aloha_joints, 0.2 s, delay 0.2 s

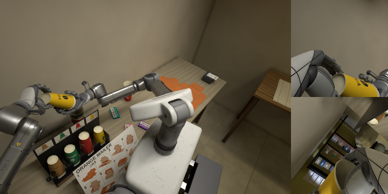R joints 49 58 -66 106 15 32 -127, 615 -55 498, 10 71 70, 9 69 -72, 79, tips 11 4 134, 25 99 135, 6 100 136, -11 96 131. L joints 59 51 -36 126 61 -51 53, 609 10 565, 8 -62 -78, -73 50 -47, 50, tips 13 -17 134, 26 -82 136, 7 -85 136, -11 -45 62. Torso joints 884. Base. Camera 17 325 1164, 28 -67 -69, -87 -48 12
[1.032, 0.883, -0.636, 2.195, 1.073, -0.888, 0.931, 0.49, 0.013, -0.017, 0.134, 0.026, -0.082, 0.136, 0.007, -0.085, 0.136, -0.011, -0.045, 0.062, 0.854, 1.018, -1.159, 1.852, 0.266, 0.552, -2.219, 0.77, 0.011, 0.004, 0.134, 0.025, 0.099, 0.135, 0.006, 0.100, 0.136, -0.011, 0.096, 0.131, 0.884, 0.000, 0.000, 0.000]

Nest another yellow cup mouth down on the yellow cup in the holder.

[1.050, 0.930, -0.604, 2.187, 1.155, -0.884, 0.900, 0.34, 0.012, -0.025, 0.133, 0.025, -0.079, 0.135, 0.007, -0.081, 0.135, -0.011, -0.045, 0.062, 0.838, 1.024, -1.159, 1.846, 0.261, 0.569, -2.225, 1.00, 0.009, -0.010, 0.134, 0.025, 0.111, 0.135, 0.006, 0.113, 0.136, -0.011, 0.113, 0.132, 0.884, 0.000, 0.000, 0.000]
